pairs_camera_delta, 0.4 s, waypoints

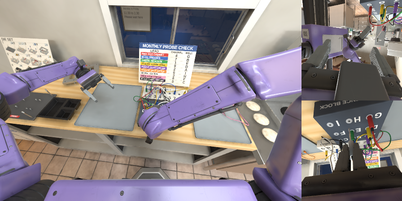R 28 63 519, 8 -2 100, -99 -8 8, 12. L -236 -40 514, 74 66 -7, 64 -68 37, 94. Base. Head 0 52. Camera 595, 0 -62 -78

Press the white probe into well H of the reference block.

R: position x=-2 y=+5 z=+16 rotation rx=+0.2 ry=-0.6 rz=+0.2 grip=-12 | L: position x=+1 y=+0 z=+0 | base forward=+0 left=+0 turn_left=+0.0 | head pan=+0.0 tilt=-0.1
